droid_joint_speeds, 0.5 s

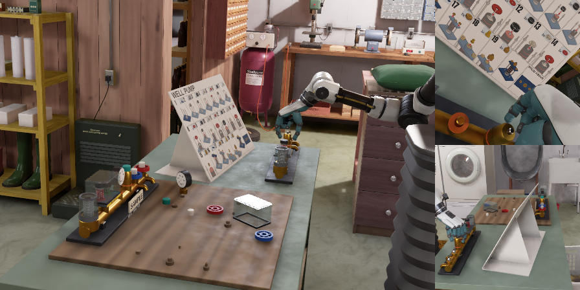R joints 10 41 96 32 -69 14, 487 -467 970, -1 -1 -100, 99 -17 -1, 23, tips 15 21 124, 15 73 125, 6 43 74, -10 40 66, -21 39 59. Torso joints 446. Base. Camera 385 1463 1482, 17 -94 -28, -98 -19 4

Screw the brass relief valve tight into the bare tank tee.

[0.48, 0.08, -0.64, 1.10, -0.47, -2.05, 0.76, 0.000, 0.000, 0.000, 0.000, 0.000, 0.000, 0.000, 0.000, 0.000, 0.000, 0.000, 0.000, 0.000, 0.000, 0.000, 0.000, 0.000, 0.000, 0.000]
